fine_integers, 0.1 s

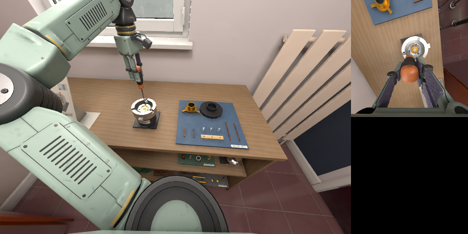R 705 170 268, 0 1 -100, -95 33 1, 31. Base. Camera 235 1 520, 67 1 -74, 1 -100 0
70451,17017,26761,-18230,25575,107,3090,0,0,0

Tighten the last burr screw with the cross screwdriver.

70249,17114,26861,-24242,19997,107,2148,-9,-3,0
